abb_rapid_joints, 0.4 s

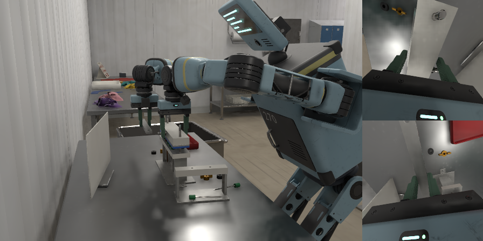R joints 133 31 -102 77 -78 88 -46, 602 -207 147, 0 -1 -100, -100 -1 0, 24. L joints 135 11 -101 83 -73 85 -19, 523 10 155, 1 0 -100, 100 2 1, 72. Torso joints 382. Base. Camera 756 1099 449, -22 -95 -22, -97 23 -1
T_ROB_R: MoveAbsJ [132.8,31.4,-102.0,77.3,-77.8,88.2,-46.0], vmax, fine, tool0;
T_ROB_R: g_MoveTo 23.6;
T_ROB_L: MoveAbsJ [135.3,11.4,-100.5,83.4,-73.3,84.7,-19.3], vmax, fine, tool0;
T_ROB_L: g_MoveTo 71.8;
Set_torso [381.5];
Set_base [0.0,0.0,0.0];

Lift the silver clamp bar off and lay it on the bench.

T_ROB_R: MoveAbsJ [124.4,31.7,-104.9,78.8,-83.4,79.2,-44.5], vmax, fine, tool0;
T_ROB_R: g_MoveTo 1.2;
T_ROB_L: MoveAbsJ [135.4,11.6,-100.5,83.8,-73.4,84.6,-19.2], vmax, fine, tool0;
Set_base [0.1,0.1,0.0];
